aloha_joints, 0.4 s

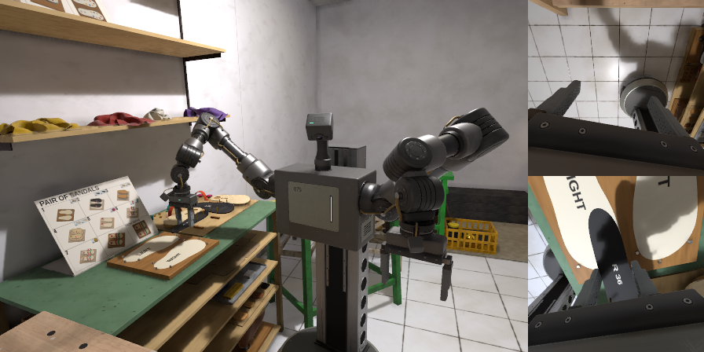R joints -12 134 8 125 -57 30 -52, 374 -458 103, 0 0 -100, 23 -97 0, 48. L joints -25 137 29 105 -72 38 134, 456 439 161, 0 0 -100, 0 -100 0, 110. Torso joints 583. Base. Camera 1158 600 568, -76 -61 -22, -62 78 -5
[-0.434, 2.392, 0.502, 1.838, -1.254, 0.669, 2.338, 1.00, -0.203, 2.339, 0.138, 2.177, -1.001, 0.525, -0.901, 0.44, 0.583, 0.000, 0.000, 0.000]

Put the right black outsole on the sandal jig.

[-0.434, 2.391, 0.502, 1.839, -1.254, 0.669, 2.338, 1.00, -0.586, 2.413, 0.501, 1.957, -1.045, 0.514, -0.817, 0.36, 0.584, 0.000, 0.000, 0.000]
